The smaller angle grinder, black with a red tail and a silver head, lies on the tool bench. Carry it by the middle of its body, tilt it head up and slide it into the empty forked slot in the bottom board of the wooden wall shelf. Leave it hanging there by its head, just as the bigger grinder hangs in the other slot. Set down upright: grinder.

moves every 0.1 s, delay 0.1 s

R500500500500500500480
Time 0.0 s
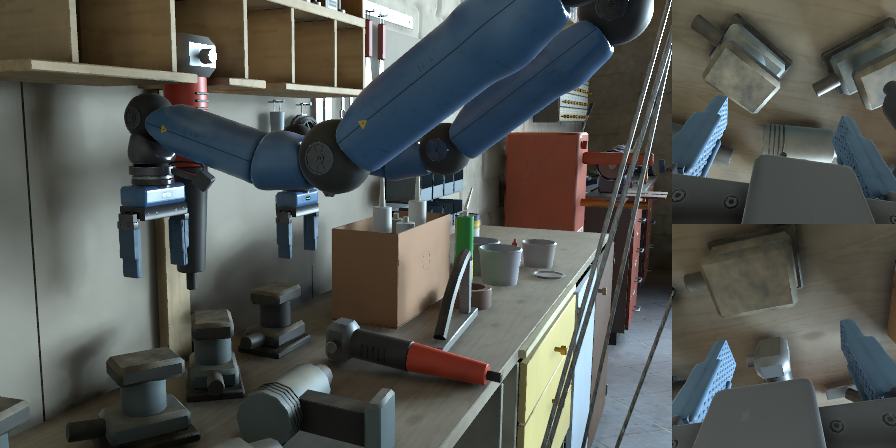C509 R479574605500600500546500589094e550517568 L429562509500600500546500589094e499516473

R504502494
R510506485501500500500 L500499500
R516510475502500500500
R520513467504499500500
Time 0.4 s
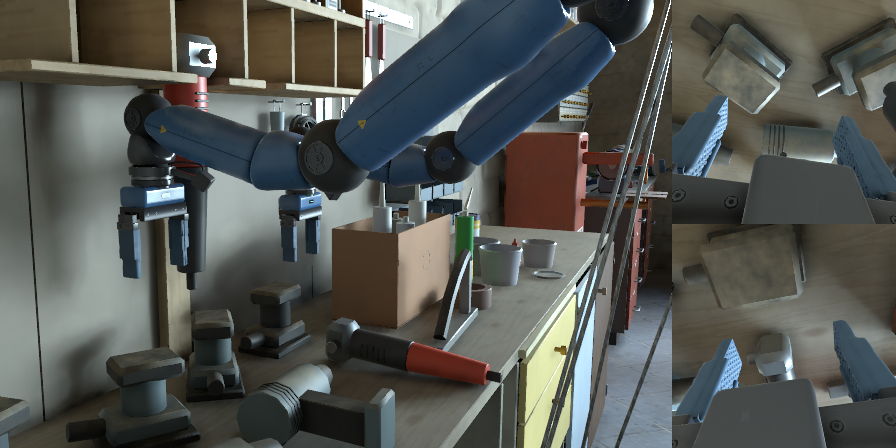C509 R481576601500600501546499589076e552521566 L429562509500600500546500589094e499516473

R524513462505499499500
R526513461506499499500
R527512463508500499500
R529512464508500499500
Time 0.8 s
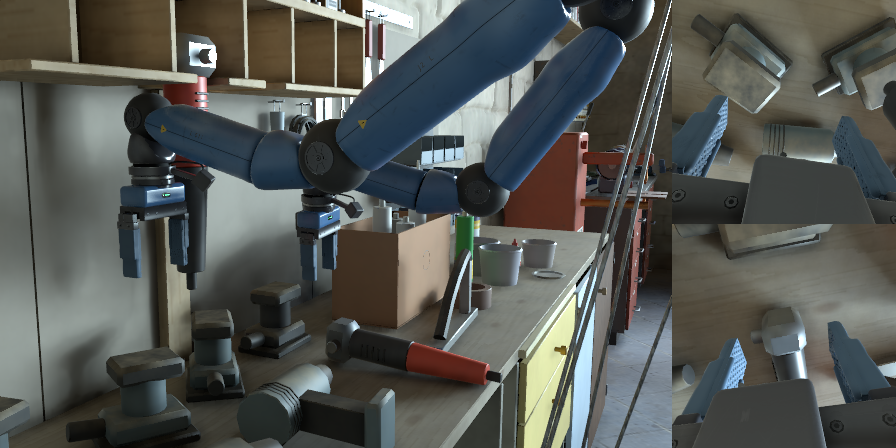C509 R492582584500600510545491589074e564535554 L429562509500600500546500589094e499516473

R530511466509500499500
R532510467510500500500
R535509470511499501500
R537510473512499501500
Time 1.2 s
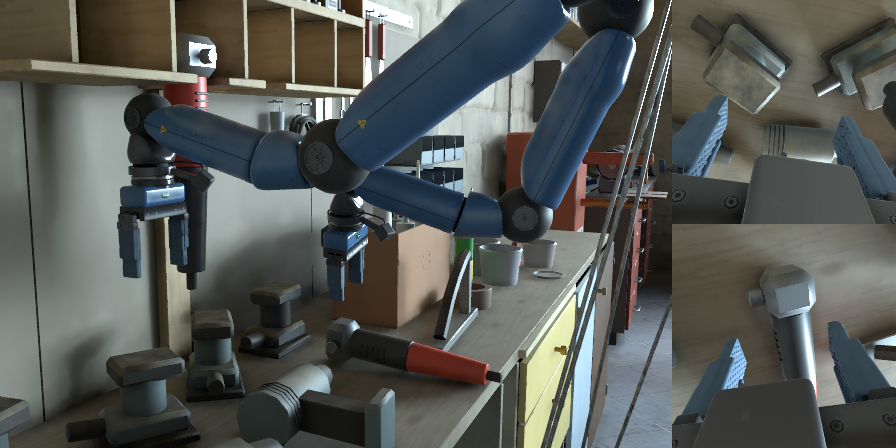C509 R505586570500597524545478587074e580545542 L429562509500600500546500589094e499516473

R537515478513500502500
R534521485513499503500
R526525493509499502500
R515524500504500501500
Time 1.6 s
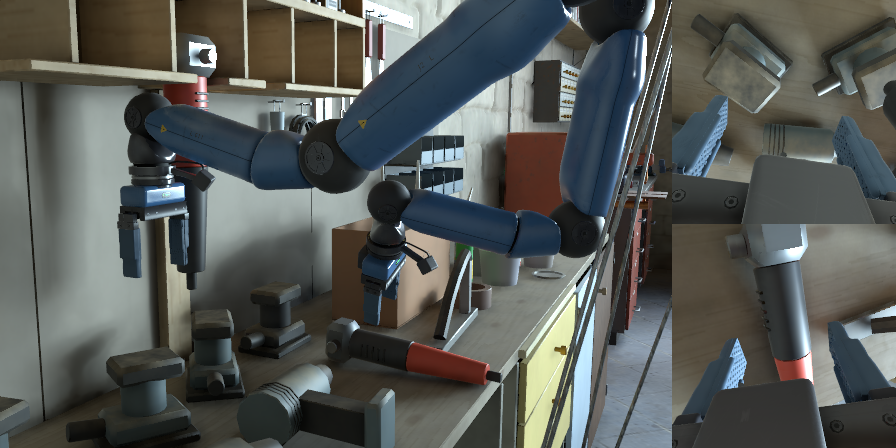C509 R521594561496590542545463582074e600550536 L429562509500600500546500589094e499516473

R506517502
R501507501
R500502500500500500500
hold
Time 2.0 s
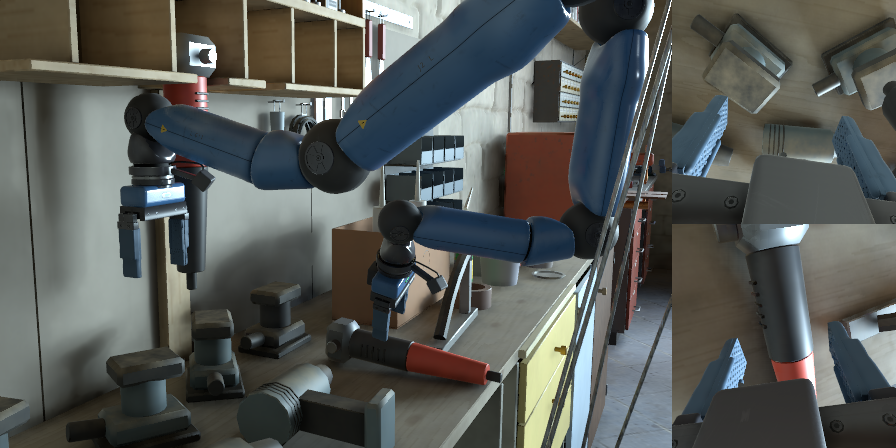C509 R523600562496590544545462581074e606551536 L429562509500600500546500589094e499516473

hold
R500506503
R499516508
R499526513
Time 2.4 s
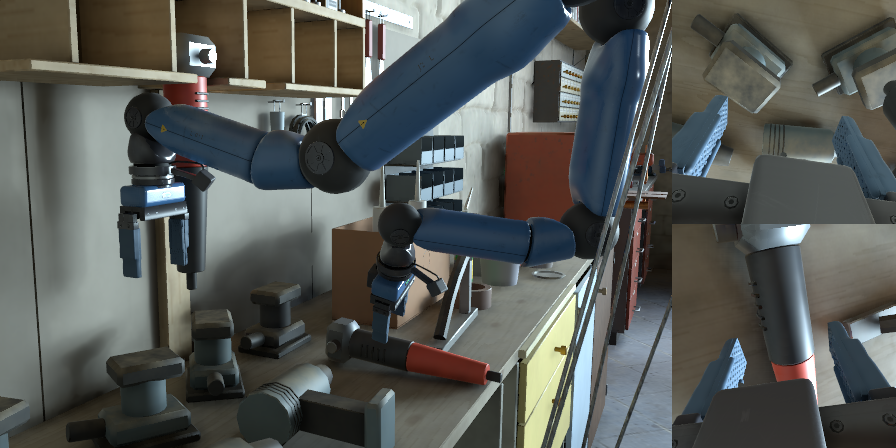C509 R523602563496589544545462581074e606551536 L429562509500600500546500589094e499516473

R498533517
R499531516
R499524512
R499514507
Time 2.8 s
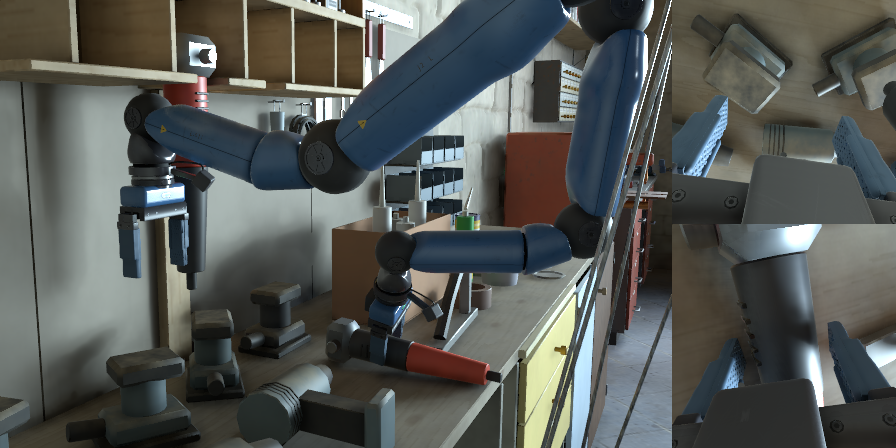C509 R523615569496590544545462581074e604551536 L429562509500600500546500589094e499516473

hold
hold
R501499500500500500460
R501500500500500500460
R500500500500500500460
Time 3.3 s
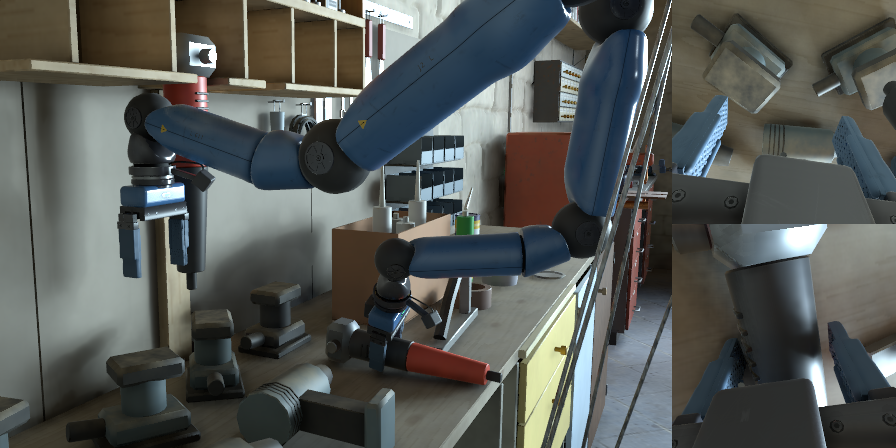C509 R523617571496590544545462581074e603551537 L429562509500600500546500589094e499516473

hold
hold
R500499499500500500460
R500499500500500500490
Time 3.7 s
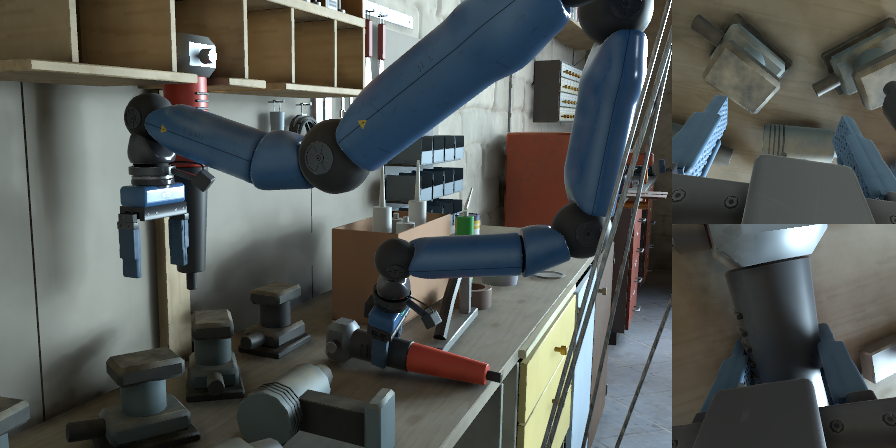C509 R523618571496590544545462581054e603551537 L429562509500600500546500589094e499516473

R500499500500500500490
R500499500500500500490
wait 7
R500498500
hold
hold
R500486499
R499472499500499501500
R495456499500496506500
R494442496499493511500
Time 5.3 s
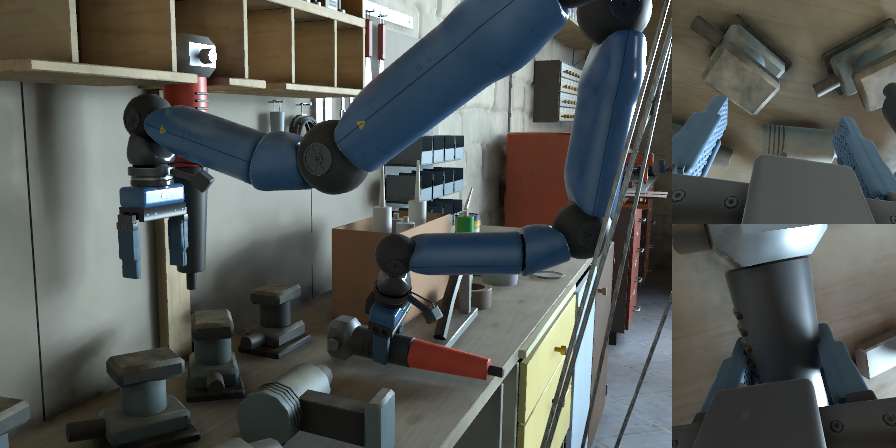C509 R523614571496590543544463582054e605551536 L429562509500600500546500589094e499516473

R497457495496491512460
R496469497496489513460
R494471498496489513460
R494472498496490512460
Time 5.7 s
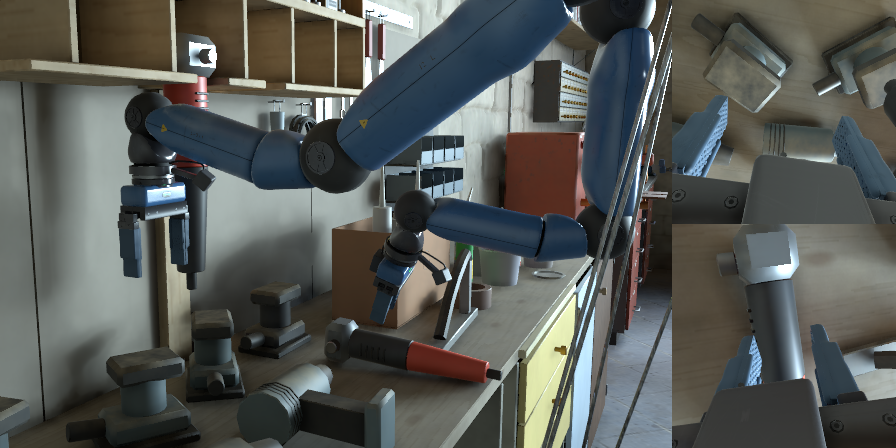C509 R520595569475589538539474588044e614551535 L429562508500600500546500589094e499516473

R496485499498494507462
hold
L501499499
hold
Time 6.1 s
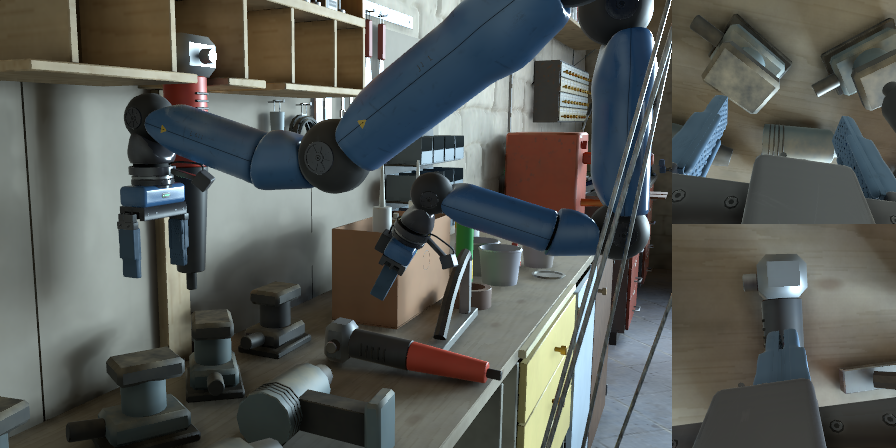C509 R519587569461587532533481593000e618551534 L429562509500600500546500589094e499516473

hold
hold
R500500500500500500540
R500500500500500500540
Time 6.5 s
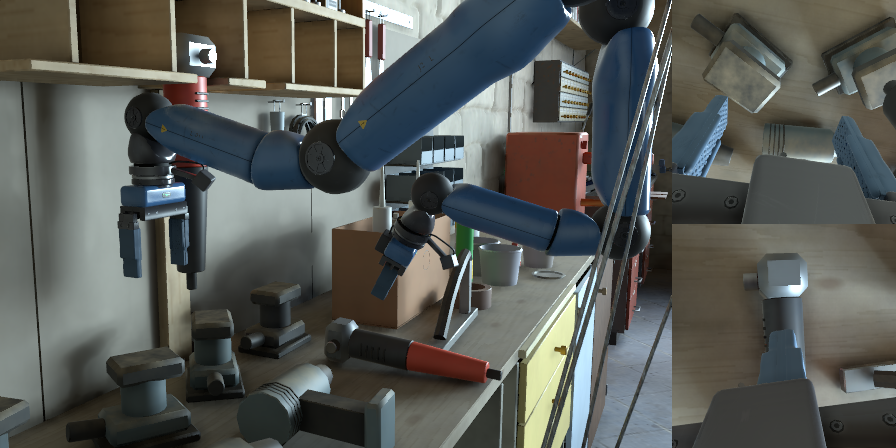C509 R519587568461587532533481592000e618551534 L429562509500600500546500589094e499516473

R500499500500500500540
R500499500500500500540
R500499500500500500540
R500500500500500500540
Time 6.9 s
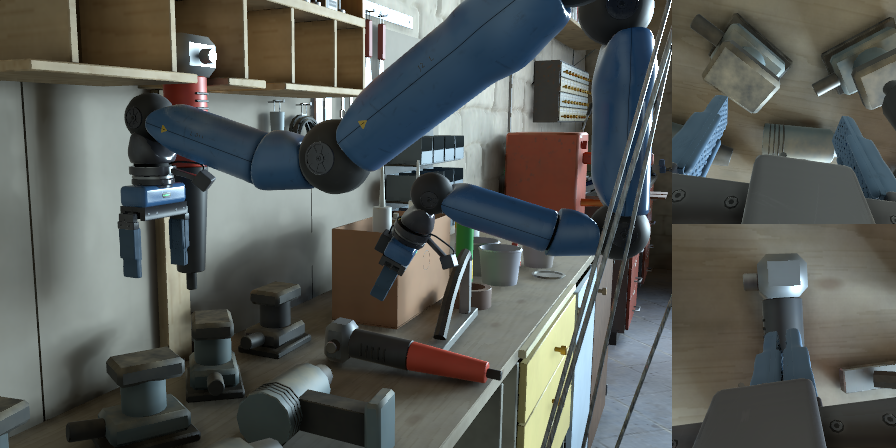C509 R519587568461587532533481592013e618551534 L429562509500600500546500589094e499516473

R500500500500500500540
R500500500500500500532
hold
hold
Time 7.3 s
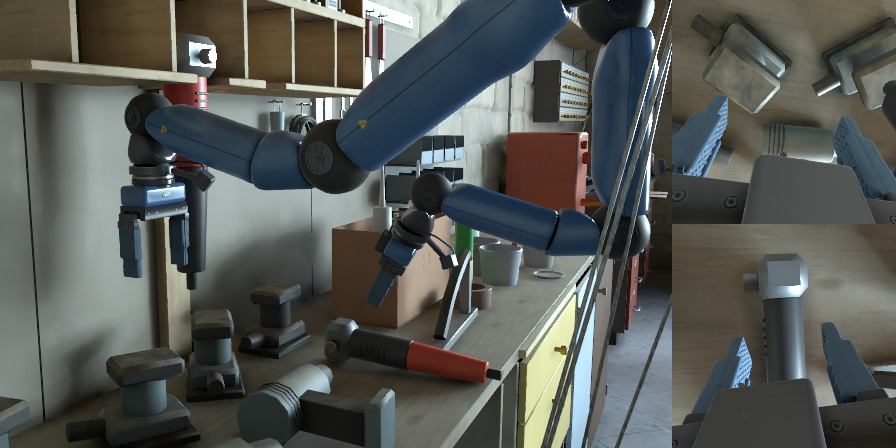C509 R519587569462587532533481592071e618551534 L429562509500600500546500589094e499516473

R502504498501501499500
R504512494501503496500
R506521492502505493500
R506526492504507490500
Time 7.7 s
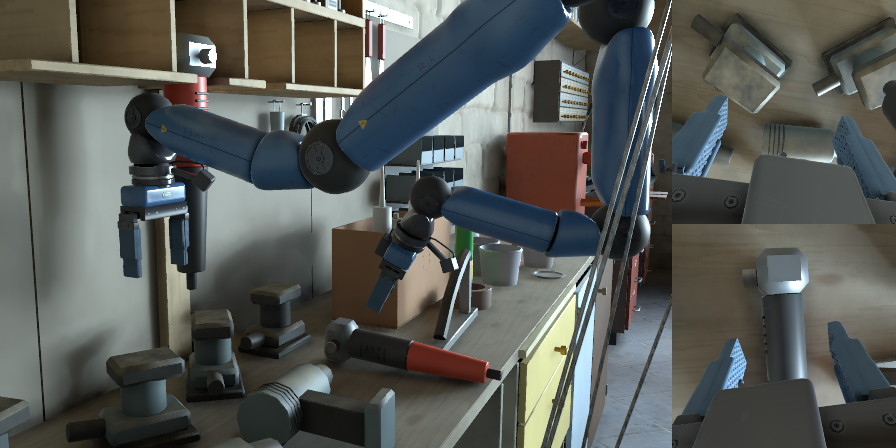C509 R519590567465587533534479592074e618551535 L429562509500600500546500589094e499516473

R507530495504508487500
R506531500504509487500
R504533506504508489500
R502534511502505492500
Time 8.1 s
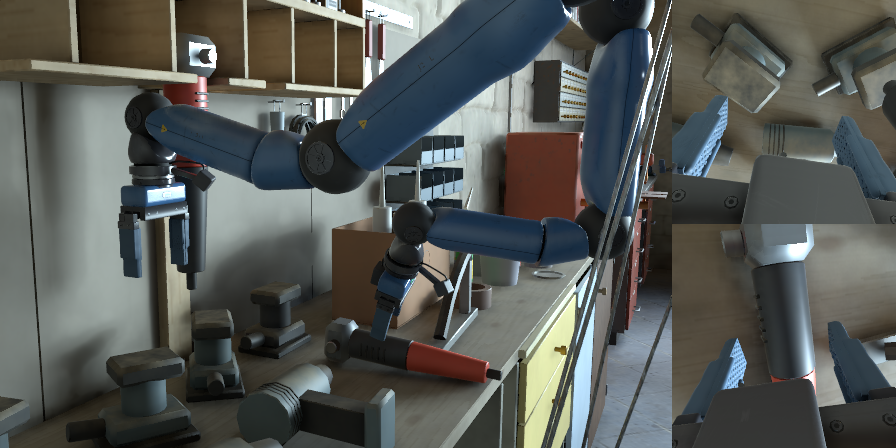C509 R522603566485590542540467585074e611551536 L429562509500600500546500589094e499516473

R501530513501503496500
R500523512
R500514508
R500505503
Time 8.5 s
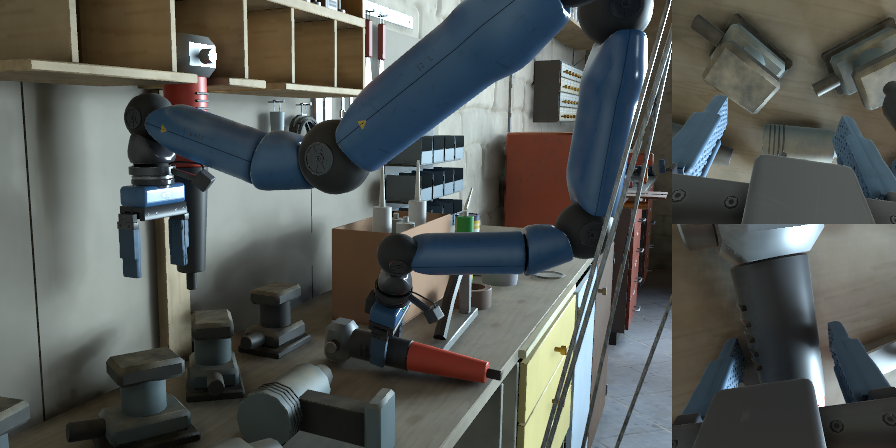C509 R522616571494589545542462582074e604551536 L429562509500600500546500589094e499516473

hold
hold
R500499499500500500460
R500500500500500500460
R500500500500500500460
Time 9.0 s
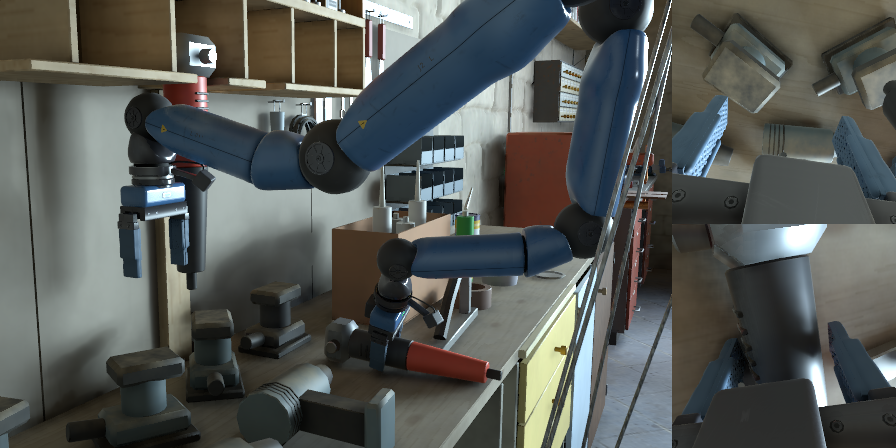C509 R522617571494589545542462582074e604551536 L429562509500600500546500589094e499516473

hold
R500499500500500500460
R500499500500500500460
R500499500500500500490
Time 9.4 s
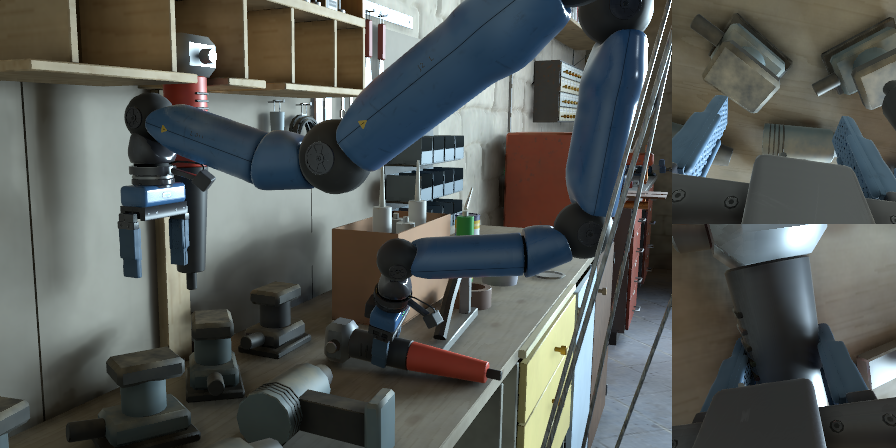C509 R522618571494589545542462582054e604551537 L429562509500600500546500589094e499516473

R500499500500500500490
R500499500500500500490
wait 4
R500491500
R500483500
R498482500
hold
R500485497
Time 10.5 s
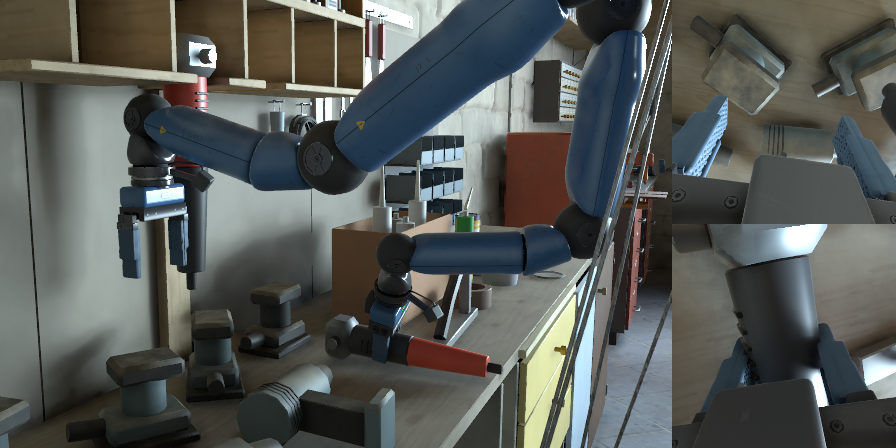C509 R522615572494590544542462583054e605551537 L429562510500600500546500589094e499516473

hold
R500489497
R501491498
R500479498
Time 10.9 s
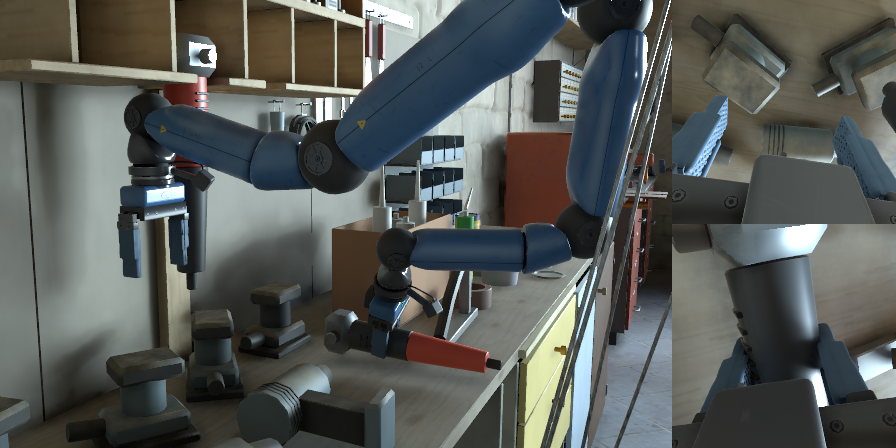C509 R522613571494590544542462583054e605551536 L429562509500600500546500589094e499516473

R499466498500499501500
R497456497499495506500
R497451496498492511500
R496453495497491514500
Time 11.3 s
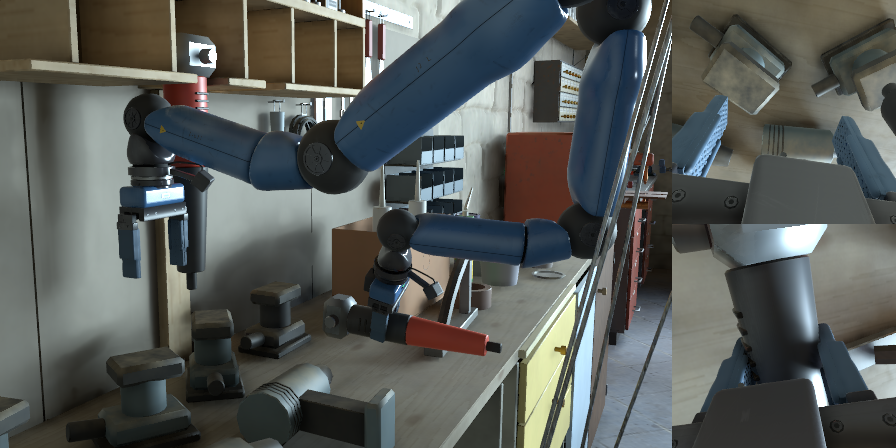C509 R521603571490590542540465585054e607551536 L429562509500600500546500589094e499516473

R495457495496490515500
R495459495496489515500
R494459495496489515500
R493459495496490515500
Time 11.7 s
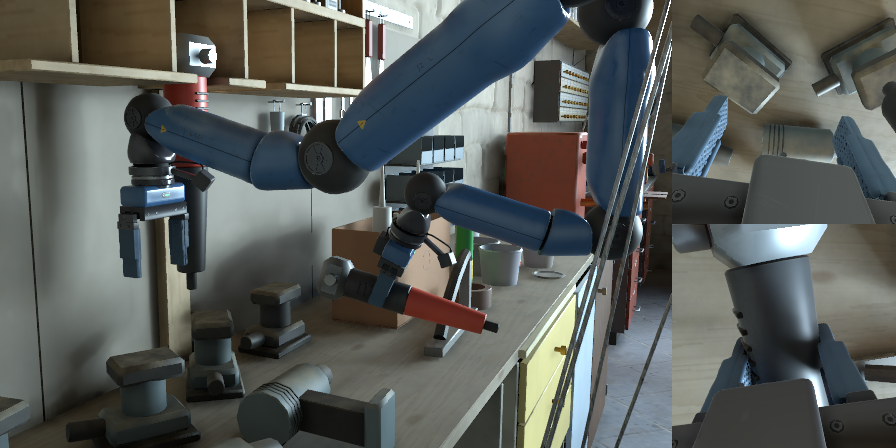C509 R519586570465588532531479593054e617551535 L429562509500600500546500589094e499516473

R494459495496490515500
R494458494496490516500
R494458494495490516500
R494458494495489515500
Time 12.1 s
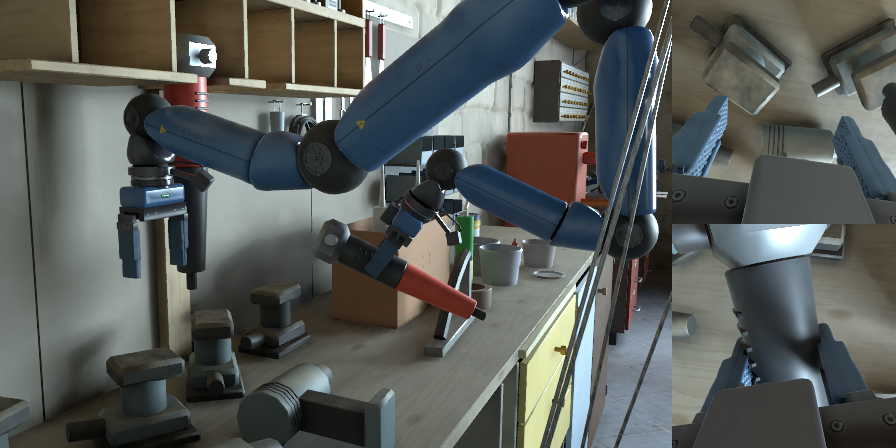C509 R516572568442579518518491598054e622550532 L429562509500600500546500589094e499516473

R494458494496489515500
R493458494496490515500
R493458494495490516500
R493458494495489516500
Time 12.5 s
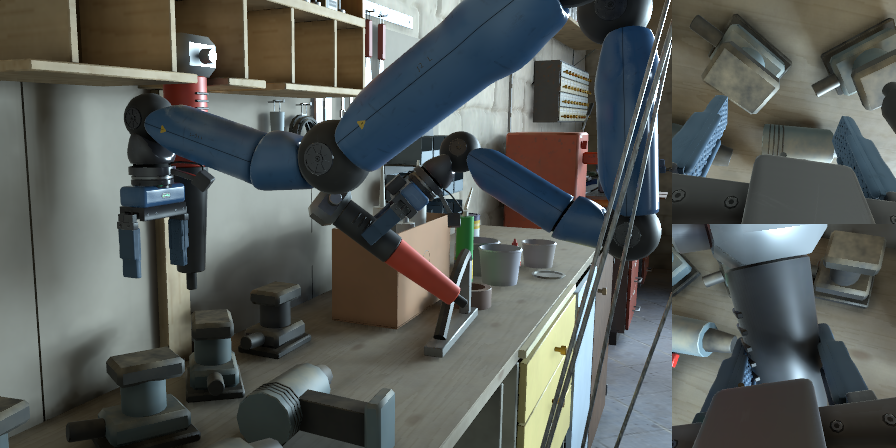C509 R512556566425566501502501600054e621550531 L429562509500600500546500589094e499516473

R493458494495489515500
R492458494495490515500
R492460493495490515500
R491459494495489516500
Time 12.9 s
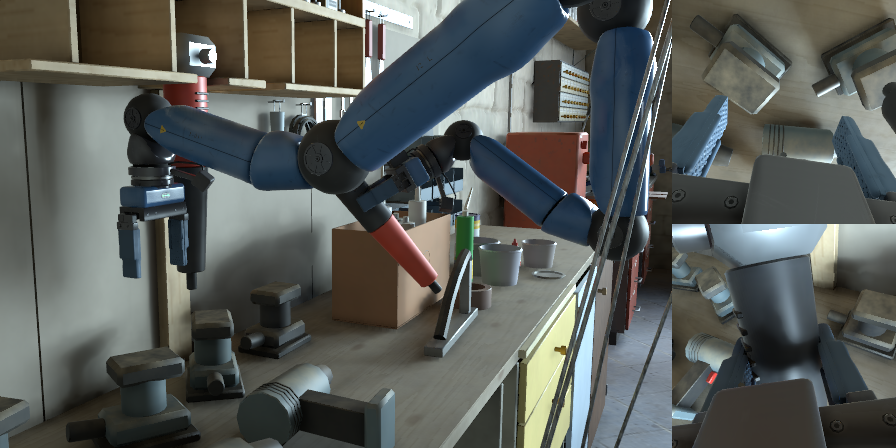C509 R508541564413547483485507599054e617551533 L429562509500600500546500589094e499516473

R491460494495488515500
R490460495495489515500
R490461495494489515500
R489461496494489515500
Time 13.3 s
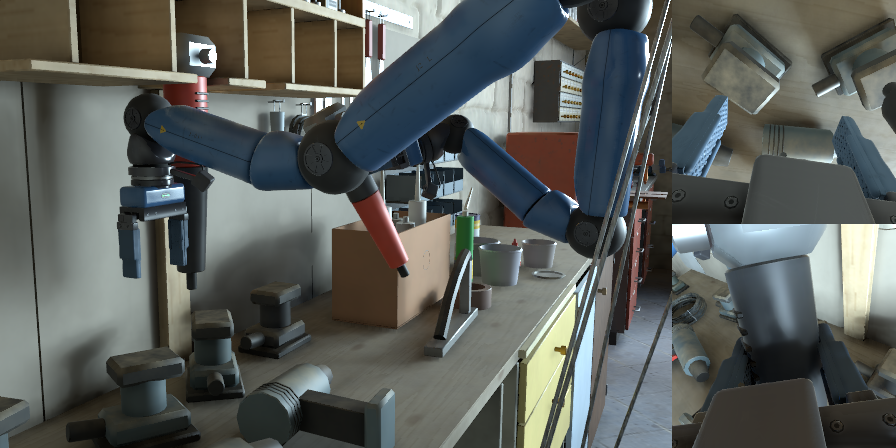C509 R503526562410526465466508594054e609551538 L429562509500600500546500589094e499516473

R487462496495489515500
R485463497495489515500
R484465499494489515500
R479467503494489515500
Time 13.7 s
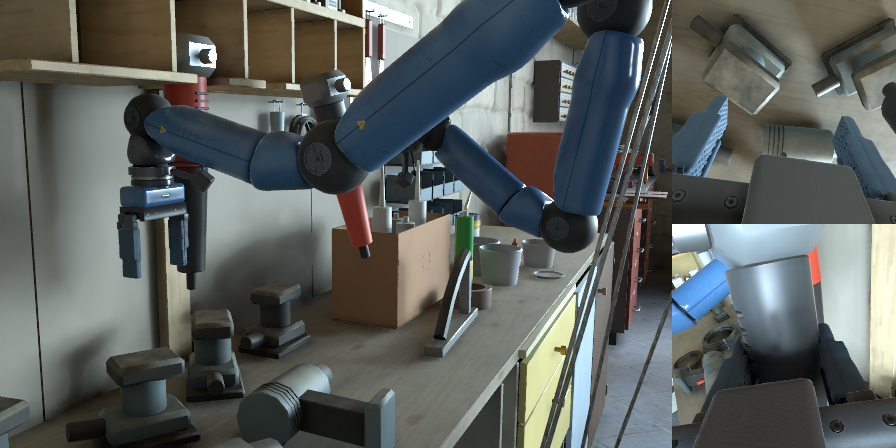C509 R496512561414503449449506586054e600550546 L429562509500600500546500589094e499516473

R475470506495489514500
R475478508497493509500
R478486508498497504500
R488490504
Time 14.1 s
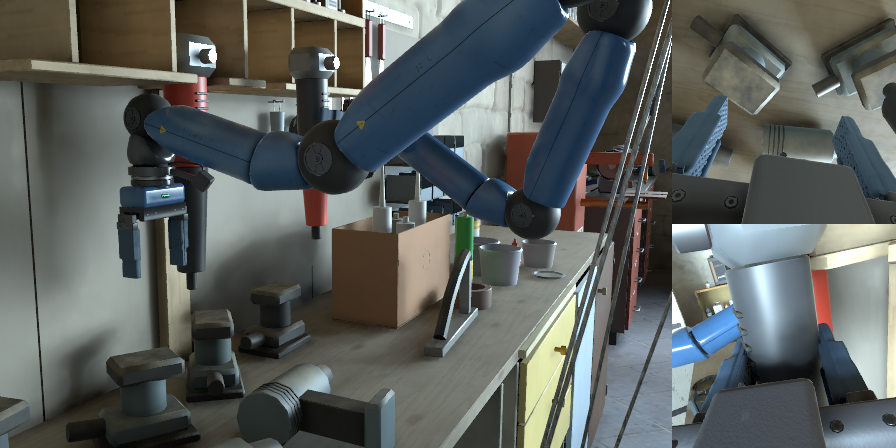C509 R485502564424484437436500577054e587545556 L429562509500600500546500589094e499516473

hold
hold
hold
R503493497499500502500
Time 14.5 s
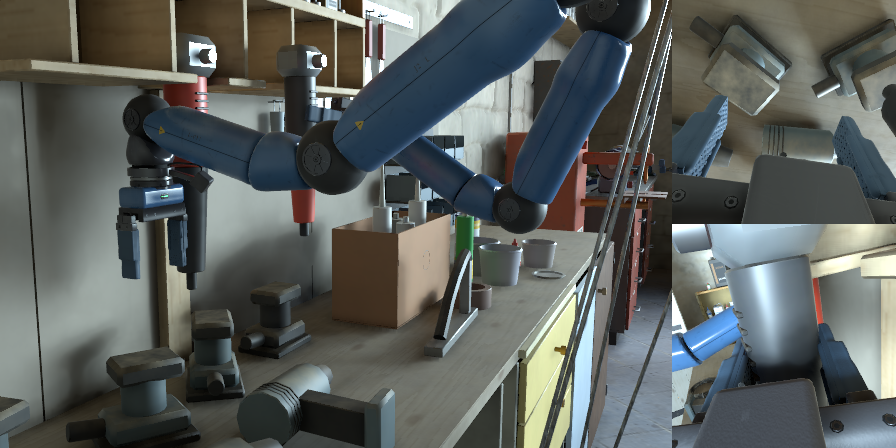C509 R481501566424484437436501577054e583543558 L428562509500600500546500589094e499516473

hold
R496495500
R488495504499500502500
R482494507
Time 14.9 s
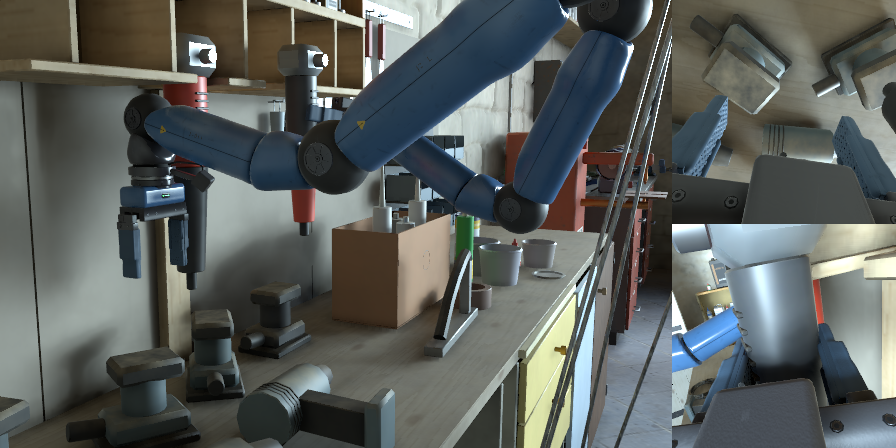C509 R480501566424483437436501577054e583543558 L429562509500600500546500589094e499516473

R479494509
R479495510499500501500
R479494510
R479494510
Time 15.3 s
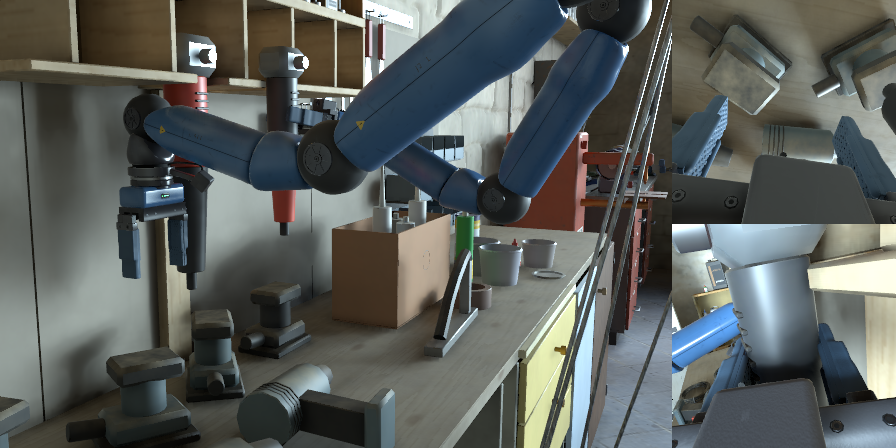C509 R470501571425482437436500577054e576539563 L428562509500600500546500589094e499516473

R480493509
R483494508
R486493507
R489494505
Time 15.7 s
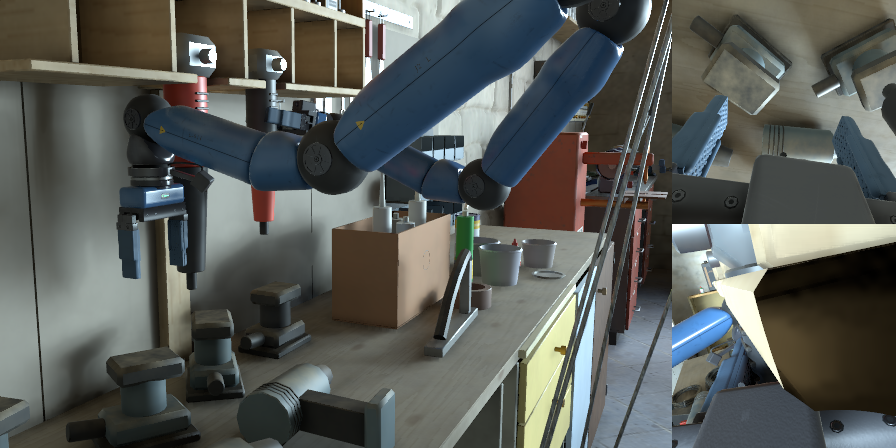C509 R460502576425482437436500577054e568533567 L428562509500600500546500589094e499516473

R493494503
R497495501
R499496499
R501499498
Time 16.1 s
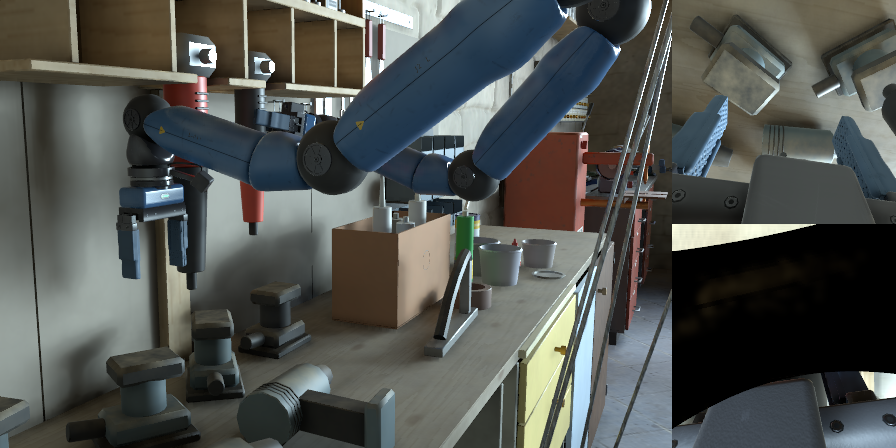C509 R456502578424483437436500577054e564529570 L428562509500600500546500589094e499516473

R502501498
R502502498
R502503498
hold
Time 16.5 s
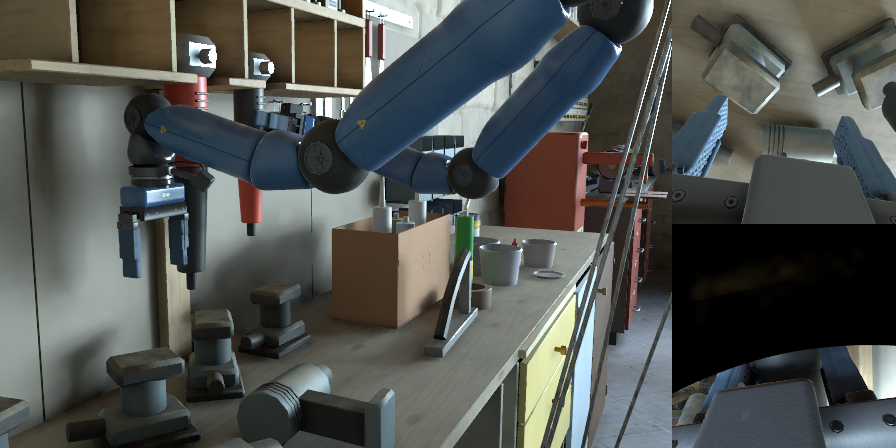C509 R455503578425482437436500577054e564529570 L429562509500600500546500589094e499516473

hold
R501496499499500501500
hold
hold
hold
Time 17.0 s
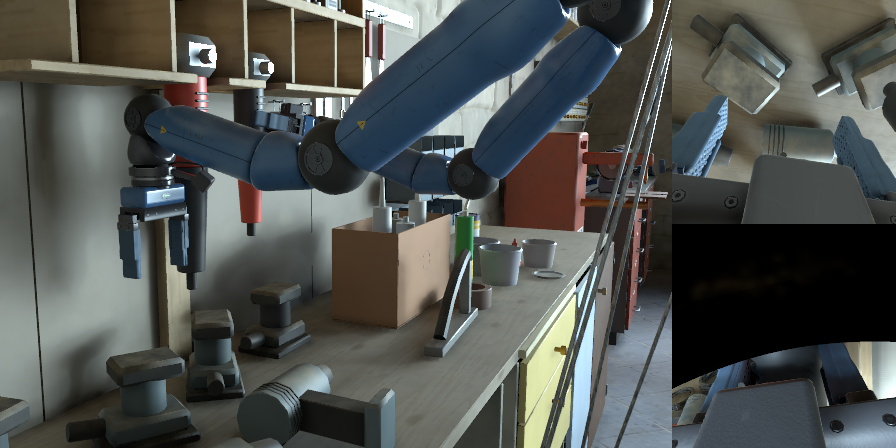C509 R455503578425482437436500577054e564529570 L429562509500600500546500589094e499516473

R501495498
hold
hold
hold
R502498499500500500526
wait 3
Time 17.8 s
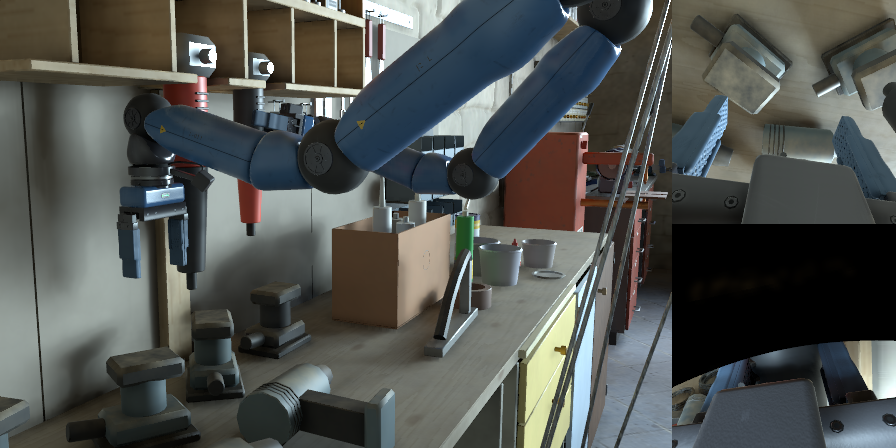C509 R455503578424482437436500577054e564529570 L429562509500600500546500589094e499516473

hold
hold
hold
R500502500
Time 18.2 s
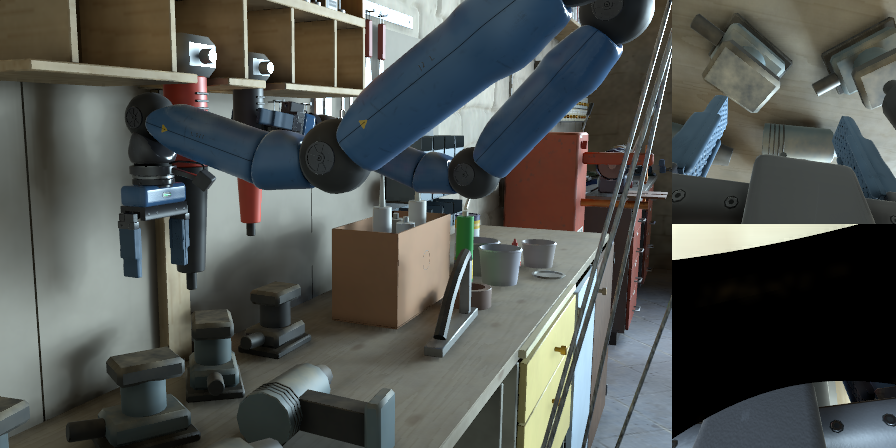C509 R456502578425481437436500577080e564529570 L429562509500600500546500589094e499516473

R502503501
R509506506
R518510513
R528510519
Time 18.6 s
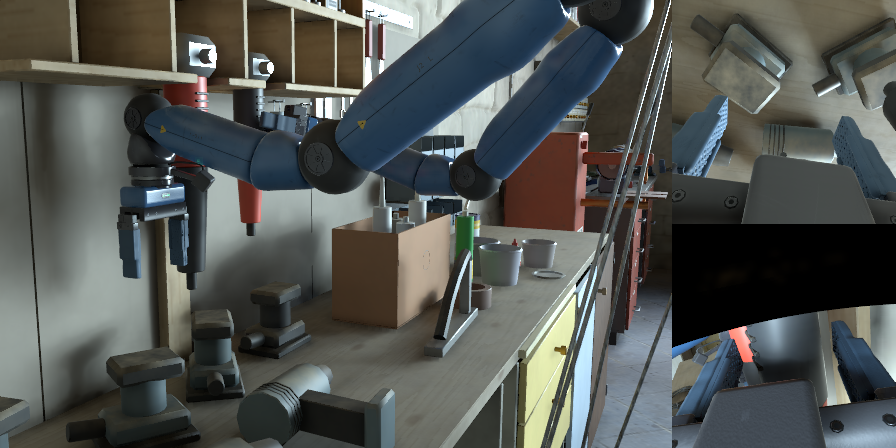C509 R458504580425482437436500577080e565530570 L429562509500600500546500589094e499516473

R534507522
R538506520
R540506515
R541505507
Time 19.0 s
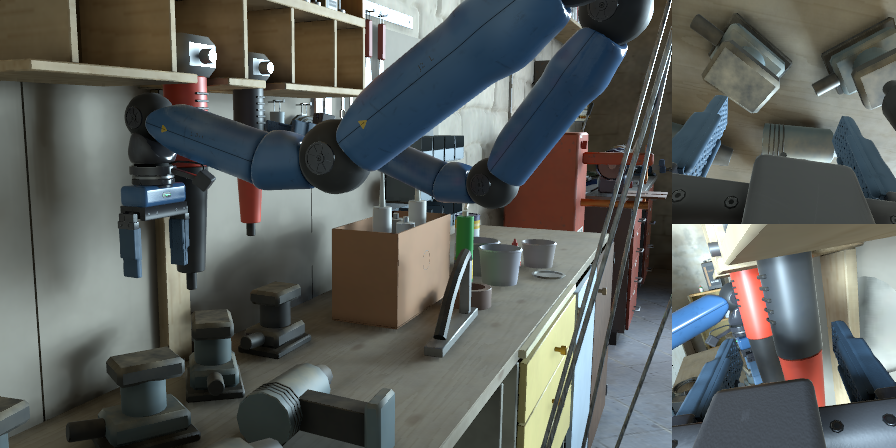C509 R473508589424482437436500577080e573534572 L429562509500600500546500589094e499516473

R539503499
R531501495
R522500494500499500500
R511500496
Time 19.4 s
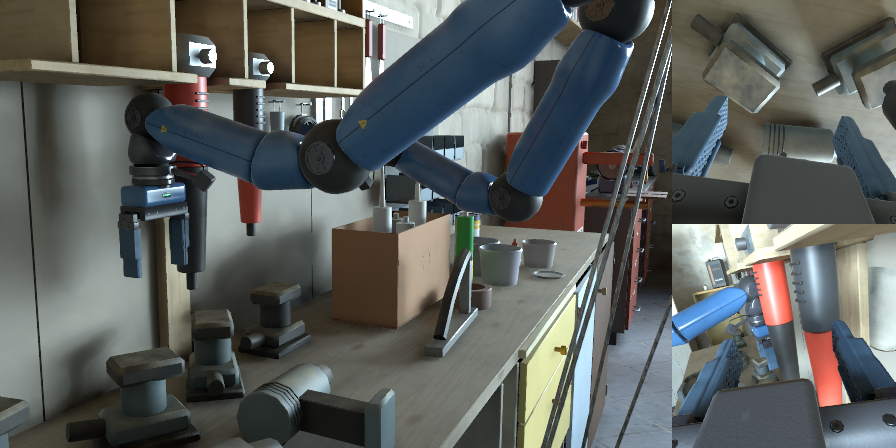C509 R488509589424482437436500577080e583540568 L429562509500600500546500589094e499516473

hold
hold
hold
hold
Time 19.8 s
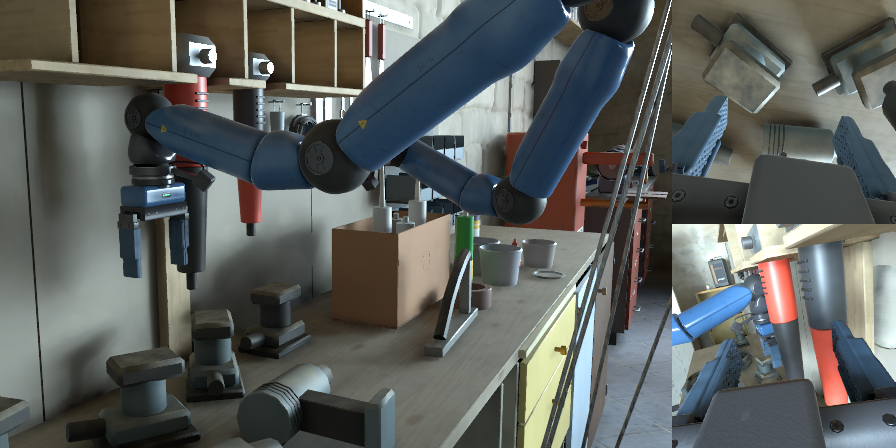C509 R490509589425482437436500577080e585541567 L429562509500600500546500589094e499516473

hold
hold
hold
hold
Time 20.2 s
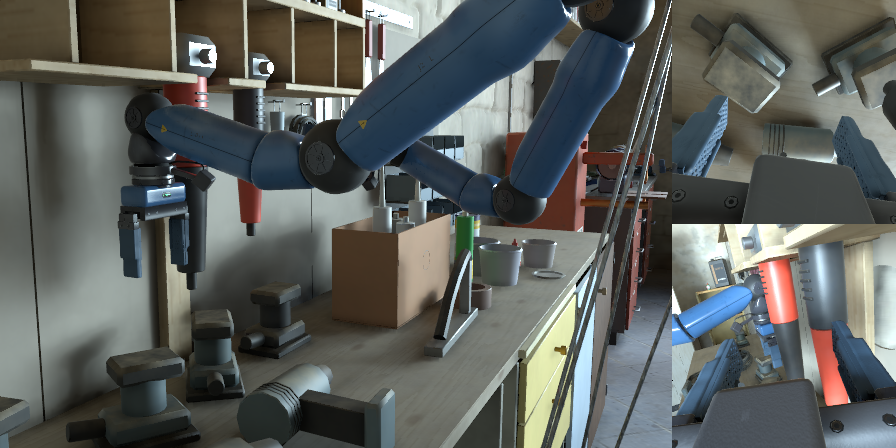C509 R490509588425482437436500576080e585541567 L429562509500600500546500589094e499516473

hold
hold
hold
hold
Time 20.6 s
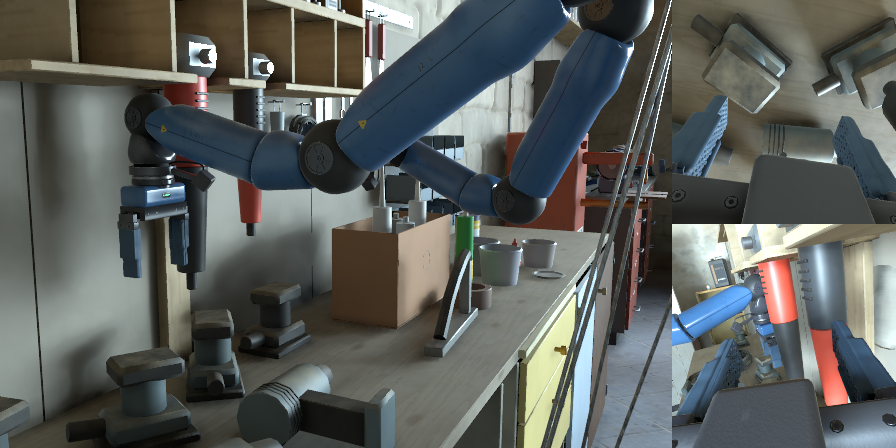C509 R490509589425482437436500576080e585541567 L429562509500600500546500589094e499516473

hold
hold
hold
hold
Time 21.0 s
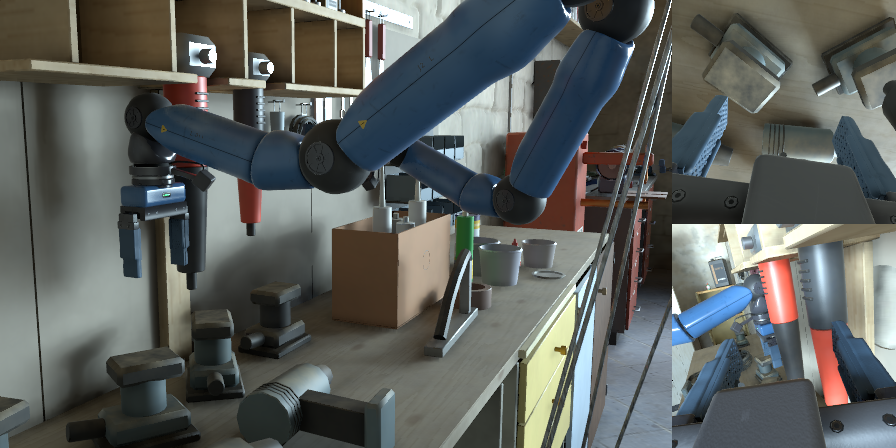C509 R490509588425482437436500577080e585541567 L429562509500600500546500589094e499516473

done
